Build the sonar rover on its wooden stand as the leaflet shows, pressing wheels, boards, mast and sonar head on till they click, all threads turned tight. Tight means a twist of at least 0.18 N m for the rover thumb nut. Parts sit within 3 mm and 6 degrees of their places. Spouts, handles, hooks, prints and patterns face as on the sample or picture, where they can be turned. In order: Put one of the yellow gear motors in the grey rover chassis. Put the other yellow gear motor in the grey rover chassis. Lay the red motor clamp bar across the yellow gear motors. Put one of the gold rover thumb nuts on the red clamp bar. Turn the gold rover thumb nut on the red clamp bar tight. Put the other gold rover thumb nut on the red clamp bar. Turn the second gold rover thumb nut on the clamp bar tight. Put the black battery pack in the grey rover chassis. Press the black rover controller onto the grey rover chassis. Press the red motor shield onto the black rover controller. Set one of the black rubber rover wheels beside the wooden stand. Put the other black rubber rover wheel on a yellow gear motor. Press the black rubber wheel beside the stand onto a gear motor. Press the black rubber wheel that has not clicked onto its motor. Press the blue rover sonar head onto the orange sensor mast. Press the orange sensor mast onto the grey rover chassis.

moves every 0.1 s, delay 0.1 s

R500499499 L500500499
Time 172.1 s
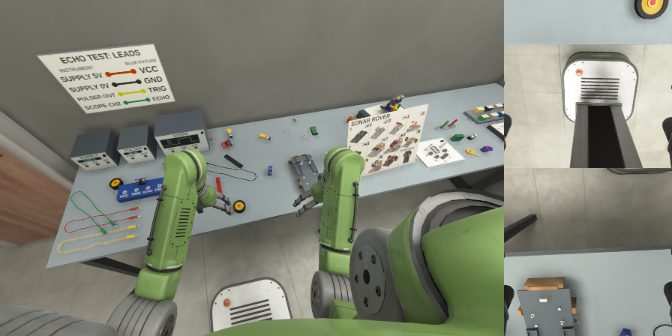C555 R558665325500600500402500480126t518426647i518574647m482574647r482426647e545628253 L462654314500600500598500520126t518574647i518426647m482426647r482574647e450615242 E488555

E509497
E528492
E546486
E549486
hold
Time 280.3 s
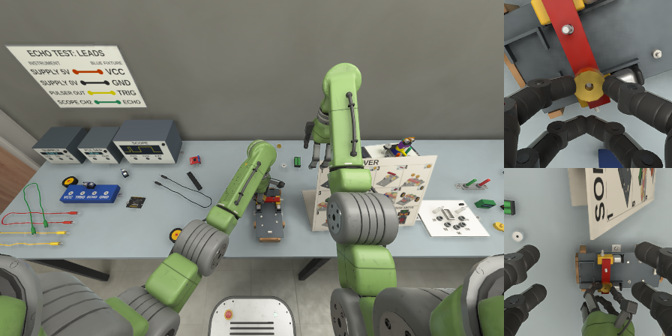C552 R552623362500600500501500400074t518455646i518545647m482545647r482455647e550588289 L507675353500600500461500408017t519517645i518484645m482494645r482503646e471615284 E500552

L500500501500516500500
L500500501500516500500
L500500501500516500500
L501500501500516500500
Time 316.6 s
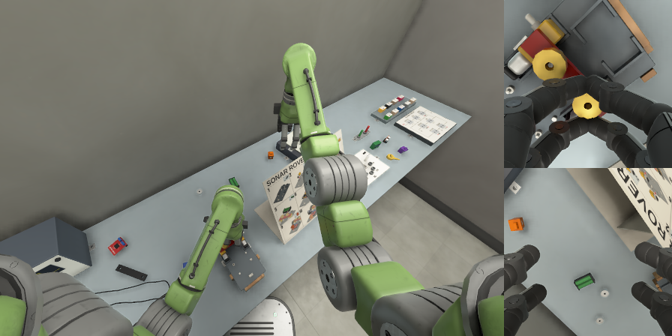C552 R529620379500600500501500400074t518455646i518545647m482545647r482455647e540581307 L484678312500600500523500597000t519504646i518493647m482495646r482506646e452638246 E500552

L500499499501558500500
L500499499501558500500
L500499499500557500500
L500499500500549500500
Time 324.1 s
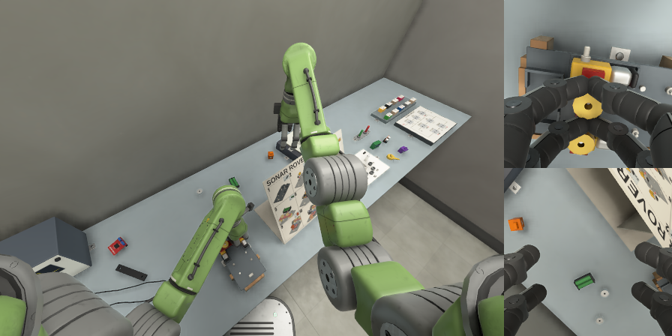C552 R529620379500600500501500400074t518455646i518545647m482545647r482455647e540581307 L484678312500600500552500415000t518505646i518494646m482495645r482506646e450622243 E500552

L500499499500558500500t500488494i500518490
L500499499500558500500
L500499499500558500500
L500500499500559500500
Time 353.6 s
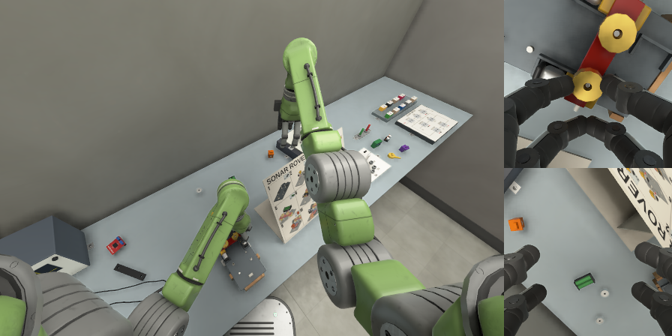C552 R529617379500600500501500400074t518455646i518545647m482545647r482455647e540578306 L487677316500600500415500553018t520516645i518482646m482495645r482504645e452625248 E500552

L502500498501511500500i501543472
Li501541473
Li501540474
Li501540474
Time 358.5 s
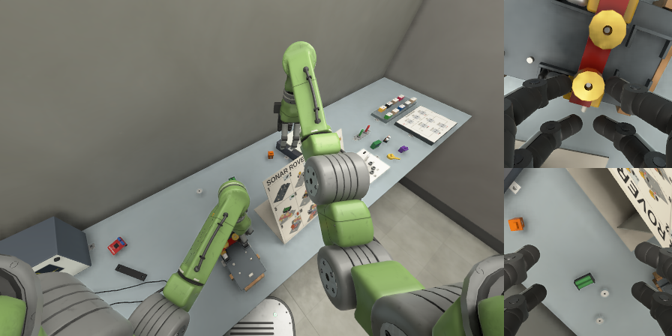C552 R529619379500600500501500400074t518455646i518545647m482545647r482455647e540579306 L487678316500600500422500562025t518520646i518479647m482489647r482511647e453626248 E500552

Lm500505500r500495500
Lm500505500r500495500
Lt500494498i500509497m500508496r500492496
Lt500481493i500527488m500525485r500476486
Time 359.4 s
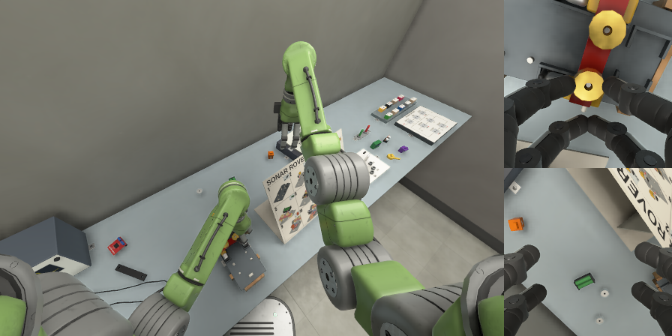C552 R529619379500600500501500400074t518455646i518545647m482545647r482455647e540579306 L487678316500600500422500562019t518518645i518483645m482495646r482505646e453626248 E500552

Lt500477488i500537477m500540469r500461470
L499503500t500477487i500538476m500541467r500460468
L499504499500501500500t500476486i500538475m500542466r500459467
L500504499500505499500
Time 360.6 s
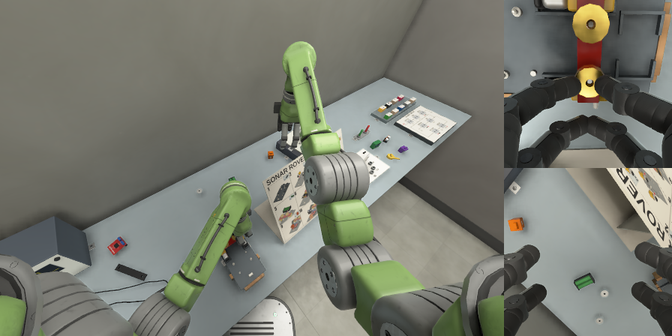C552 R529619379500600500501500400074t518455646i518545647m482545647r482455647e540579307 L488677315500600499443500582009t520512643i518487644m482496646r482505646e453627249 E500552

hold
Lt499480489i500534479m500537471r500463472
Lt499492497i500518492m500517488r500483489
Lt499508502i500496501m500489499r500510499
Lt499514504i500487503m500479501r500521501
Lt499516504i500485503m500480502
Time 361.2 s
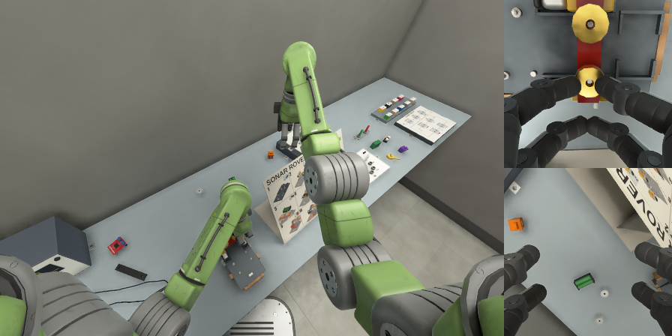C552 R529619380500600500501500400074t518455646i518545647m482545647r482455647e540579307 L488677316500600499443500582010t520512643i518486644m482492644r482508644e453627249 E500552

Lt498519505i500484503
Lt498521505i500494500
Lt499511502i500499500
L500499499501500499500t500498500i500502500
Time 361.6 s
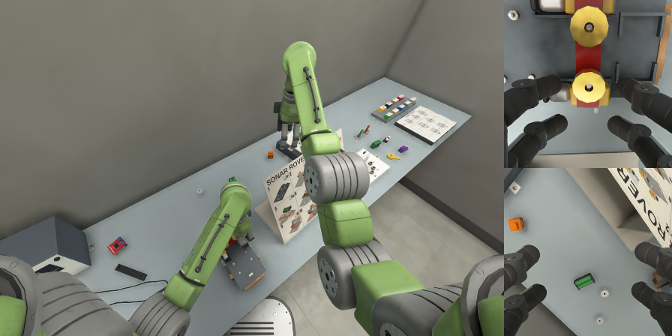C552 R529619379500600500501500400074t518455646i518545647m482545647r482455647e540579306 L488678315500600499444500583044t518532647i518472647m482475647r482525647e453627248 E500552

Lt501494499i500502500
hold
hold
Lt500499500
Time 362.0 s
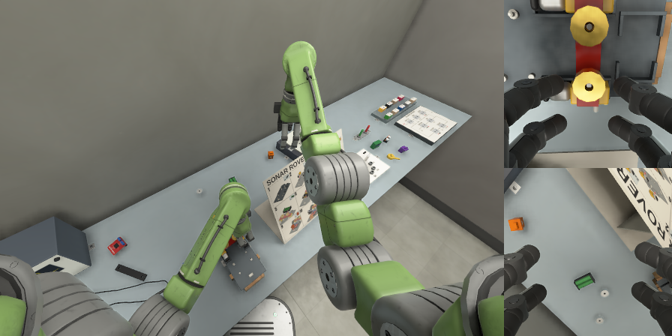C552 R529619379500600500501500400074t518455646i518545647m482545647r482455647e540579306 L488678315500600500444500583038t519527646i518473647m482474647r482526647e452628247 E500552

hold
hold
L500500499
L500500499
R500499498
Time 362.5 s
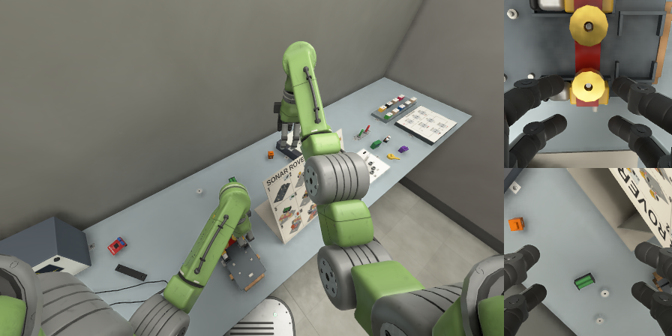C552 R529619379500600500501500400074t518455646i518545647m482545647r482455647e540579306 L488678315500600500444500583037t519526647i518473647m482474647r482526647e452628247 E500552

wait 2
Lt500497500i500503500m500503500r500497500
Lt500495500i500505500m500505500r500495500
Lt500495500i500505500m500505500
Lt500495500i500505500m500505500r500495500
Lt500495500i500505500m500505500r500495500
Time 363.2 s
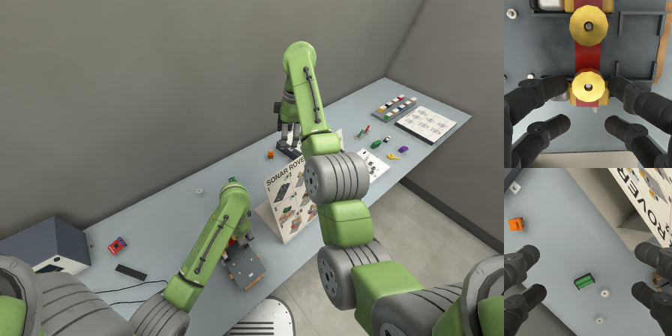C552 R529619379500600500501500400074t518455646i518545647m482545647r482455647e540579306 L488678315500600500444500583027t519521647i518478647m482479647r482521647e452628247 E500552

Lt500495500i500505500m500505500r500495500
Lt499500500i500505500m500505500r500495500
L500500499t500501500i500501500m500505500r500495500
Lm500505500r500495500
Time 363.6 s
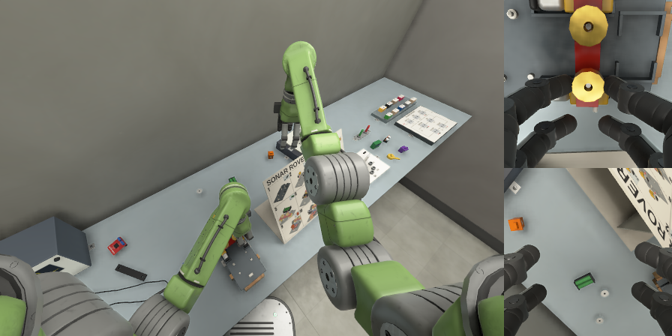C552 R529619379500600500501500400074t518455646i518545647m482545647r482455647e540579306 L488678315500600500444500583022t518519647i518481647m482484647r482516647e452628247 E500552

Li500500499m500505500r500495500
Lm500505500r500495500
Lm500505500r500495500
Lm500506500r500495500
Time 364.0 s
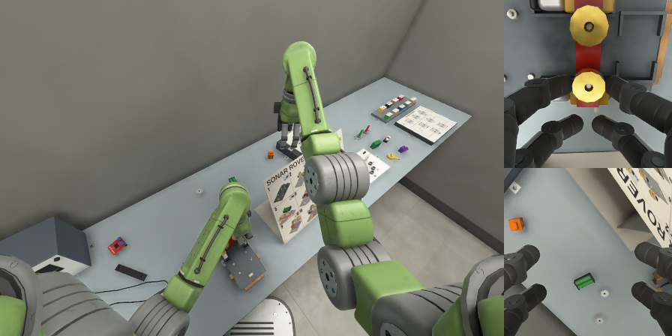C552 R529619379500600500501500400074t518455646i518545647m482545647r482455647e540579306 L488679315500600500444500583023t518520647i518481647m482490647r482510647e452628247 E500552

Lr500495500
Lt500487495i500518493m500516491r500484491
Lt500475488i500534483m500531478r500469479
Lt500467481i500544471m500540466r500460466
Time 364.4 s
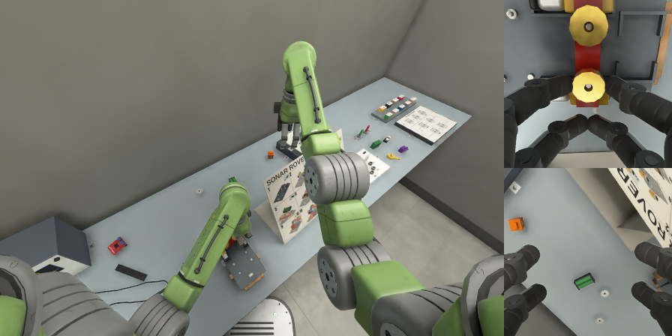C552 R529619379500600500501500400074t518455646i518545647m482545647r482455647e540579306 L488679315500600500444500583019t518518646i518483646m482495646r482506646e452628247 E500552

Lt500469482i500542472m500539468r500461468
Lt500469482i500542472m500539469r500461469
Lt500469483
Li500543472
L500499499
L500500499500501500500
L501500498500508500500
L501500497500515500500
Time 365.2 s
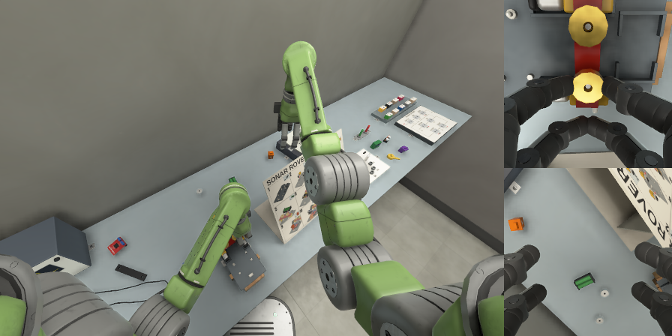C552 R529619379500600500501500400074t518455646i518545647m482545647r482455647e540579306 L488679315501600500445500583017t519516645i518483646m482496645r482505645e452628247 E500552

L501500496500519500500
L501500496500520500500
L501500496500521500500
L501500496500520500500
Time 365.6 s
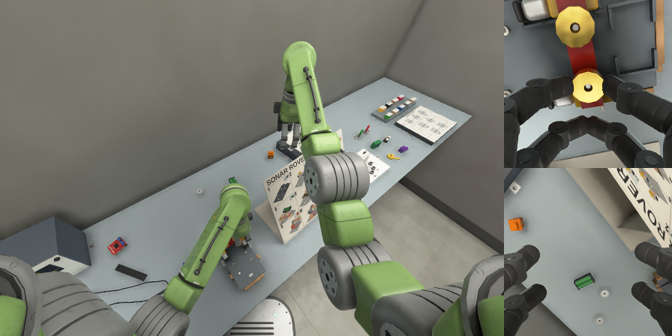C552 R529619379500600500501500400074t518455646i518545647m482545647r482455647e540579306 L489679314500600500468500595017t520516645i518483646m482496645r482505645e452629247 E500552

L500500497500513500500
hold
hold
Lt498476488i501534481m500531478r500469479
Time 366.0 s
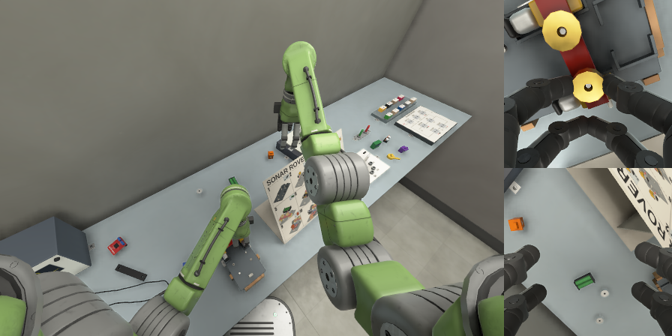C552 R529619379500600500501500400074t518455646i518545647m482545647r482455647e540579306 L489679313500600499482501598017t520516645i518483646m482496645r482505645e452629247 E500552

Lt499492497i500513495m500512494r500488494
Lt500501500i500500501m500500501r500500501
Lt500501500i500499500m500499500r500501500
Lt500501500i500499500m500499500r500501500
Lt500502500i500499499m500499499r500501499
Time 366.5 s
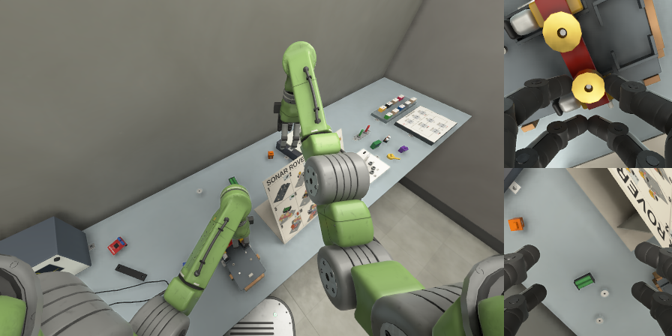C552 R529619379500600500501500400074t518455646i518545647m482545647r482455647e540579306 L489679313500600499483501598023t520519646i518480646m482493646r482507646e452629247 E500552

Lt500506500i500495500m500494500r500507500
Lt499511500i500490500m500483500r500517500
Lt498508501m500483501r500516501
Lt498503501i500496501r500512501
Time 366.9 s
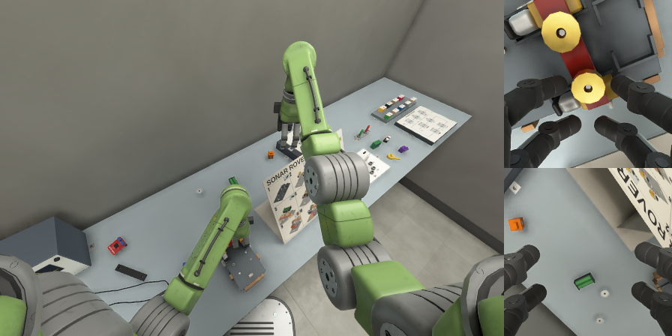C552 R529619379500600500501500400074t518455646i518545647m482545647r482455647e540579306 L489679313500600499483501599040t520528646i518472646m482480646r482520646e452629247 E500552

Lt499498500i500501500
Li500503500m500497500
Lt500498500
Lr500501500
hold
L500498499t500503500i500497500m500497500r500504500e500494500
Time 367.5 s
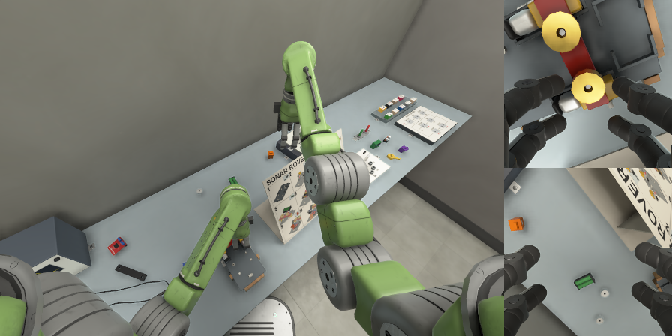C552 R529619379500600500501500400074t518455646i518545647m482545647r482455647e540579306 L489679313500600499483501599036t518526647i518474647m482474647r482526647e452629247 E500552

L500492499t500509500i500492500m500492500r500509500e500492501
L500486500t500514500i500487500m500486500r500514500e501493502
L502483505501497500500t500516500i500484500m500484500r500516500
L503482514501494500500t500511500
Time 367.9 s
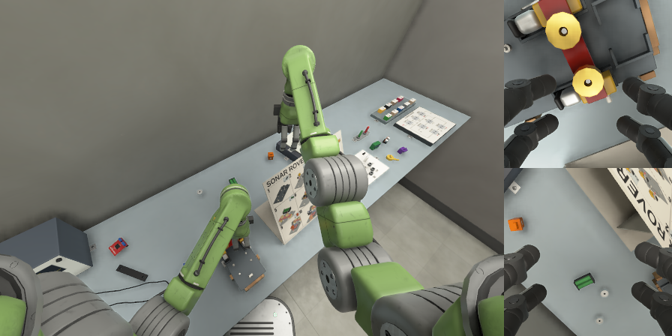C552 R529621379500600500501500400074t518455646i518545647m482545647r482455647e540581306 L489676314500600500481500598062t518540647i518462647m482462647r482538647e453628247 E500552

L503487528500493500500
L501493540500492500500
L499501548500493500500
L496506551500493500500
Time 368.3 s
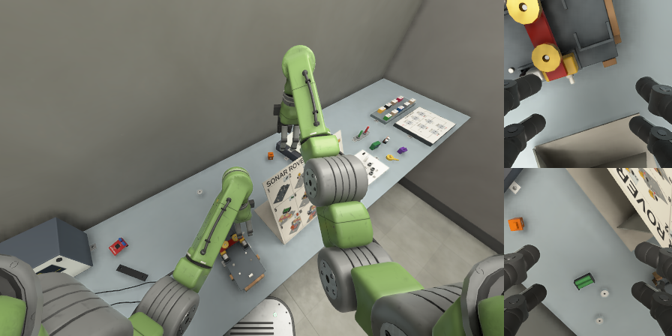C552 R529621379500600500501500400074t518455646i518545647m482545647r482455647e540581306 L490673326500600500472500596074t518545647i518455647m482456647r482544647e456626256 E500552

L494509552501494500500
L494510552501494500500
L493510552502495500500
L493509552502495500500
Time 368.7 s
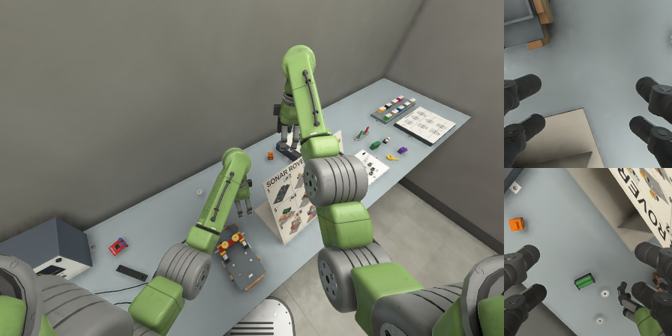C552 R529621379500600500501500400074t518455646i518545647m482545647r482455647e540581306 L487678351500600499463501593074t518545647i518455647m482456647r482545647e462624278 E500552

L493509553502494500500
L493508553501494501500
L493505551502494501500
L494502547502494500500
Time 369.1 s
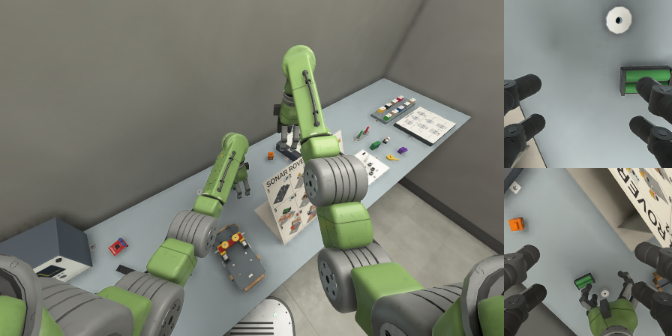C552 R529621379500600500501500400074t518455646i518545647m482545647r482455647e540581305 L484681372499600499456501590074t518545647i518455647m482456647r482545647e465616298 E500552

L496500537502495500500
L497499526502497500500
L499499512
L499499503
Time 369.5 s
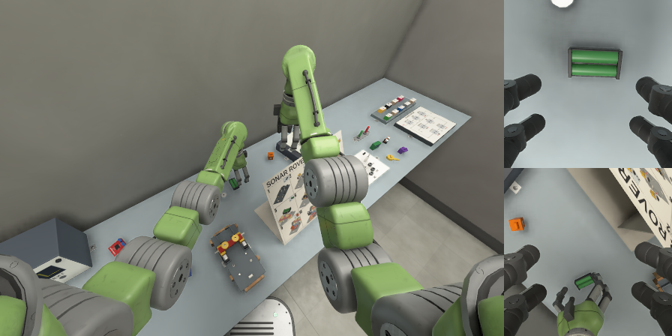C552 R529621379500600500501500400074t518455646i518545647m482545647r482455647e540581305 L483681384500600500451500587074t518545647i518455647m482456647r482545647e466607309 E500552

hold
hold
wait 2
L500499498
hold
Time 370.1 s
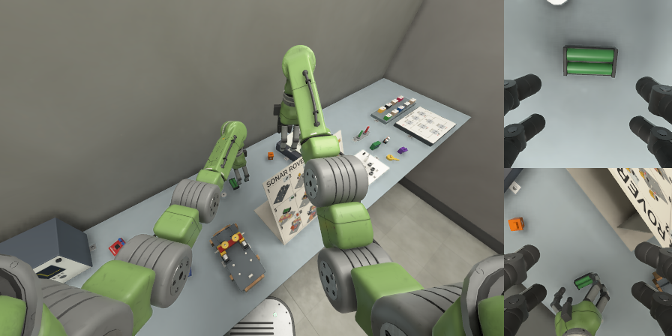C552 R529621379500600500501500400074t518455646i518545647m482545647r482455647e540581305 L483681384500600500451499587074t518545647i518455647m482456647r482545647e466608309 E500552

hold
L500498498
hold
hold
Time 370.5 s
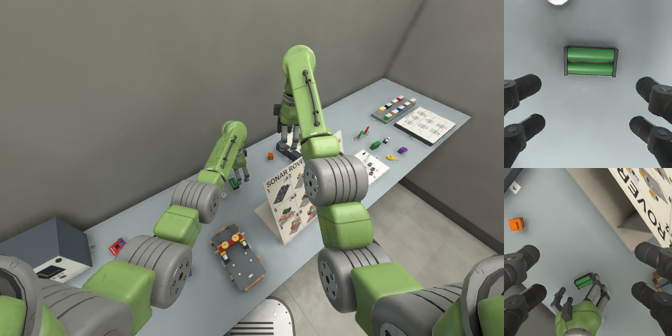C552 R529621379500600500501500400074t518455646i518545647m482545647r482455647e540581305 L483681384500600500451499587074t518545647i518455647m482456647r482545647e466608309 E500552

L498506498
L497513498500501500500
L497520498
L498522499
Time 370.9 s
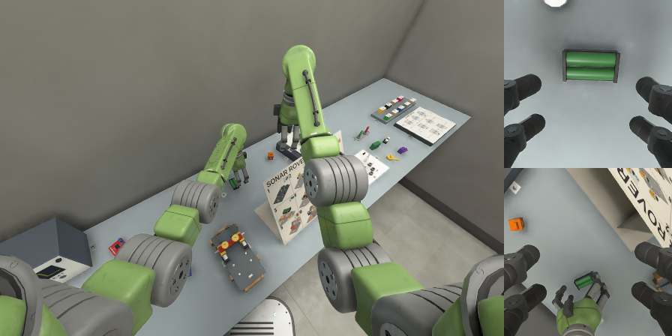C552 R529621379500600500501500400074t518455646i518545647m482545647r482455647e540581305 L482686384500600500452500588074t518545647i518455647m482456647r482545647e466609309 E500552

L498522498
L499518498
L500514498
L500509498
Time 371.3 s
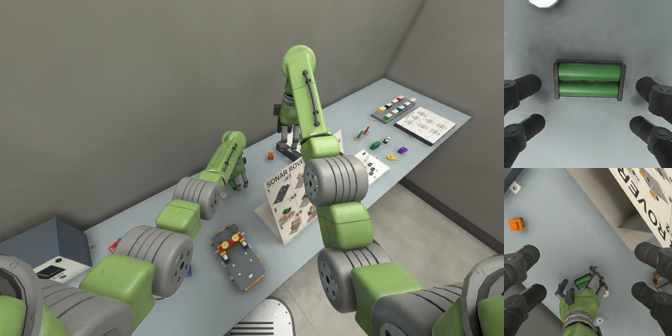C552 R529621379500600500501500400074t518455646i518545647m482545647r482455647e540581305 L482694384500600500452500588074t518545647i518455647m482456647r482545647e466608311 E500552

hold
hold
hold
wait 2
L500499498
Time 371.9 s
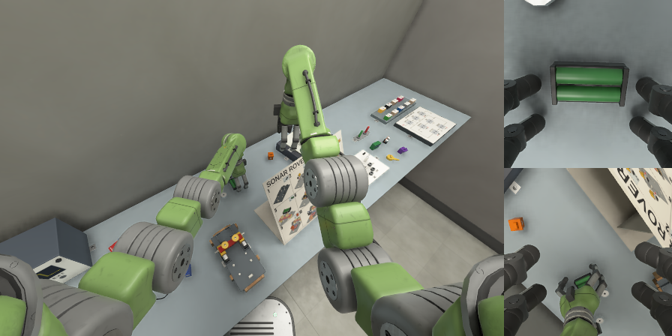C552 R529621379500600500501500400074t518455646i518545647m482545647r482455647e540581305 L482696384500600500452499588074t518545647i518455647m482456647r482545647e466608312 E500552

Lt500491500i500510500
hold
Li500509500
Li500508500
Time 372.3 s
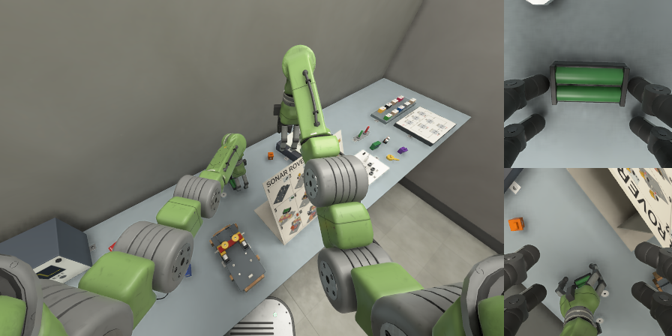C552 R529621379500600500501500400074t518455646i518545647m482545647r482455647e540581305 L482696384500600500452500588057t518537647i518464647m482456647r482545647e466608312 E500552

Li500508500
Li500508500
Lt500497499i500509499
Lt500495499
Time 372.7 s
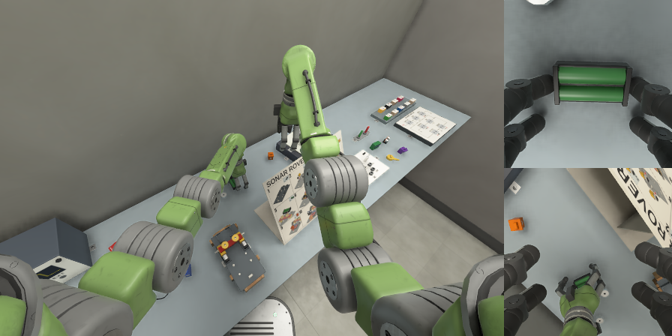C552 R529621379500600500501500400074t518455646i518545647m482545647r482455647e540581305 L482696384500600500452500588054t518538647i518468647m482456647r482545647e466608312 E500552

Lt500493499
Lt500491499
Lt500489499
hold
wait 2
